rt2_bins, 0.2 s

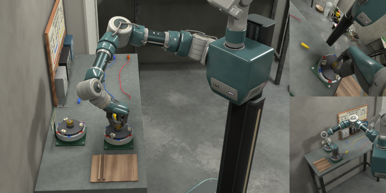R 484 -182 81, -1 0 -100, -94 35 0, 8, tips 14 30 124, 15 61 126, 6 45 62, -11 43 56, -22 42 51. Base. Camera 1256 846 1063, -55 -62 -55, -75 66 1

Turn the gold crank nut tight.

0 128 128 128 128 129 119 255 130 139 122 130 118 121 128 128 129 128 128 128 128 128 128 128 128 128
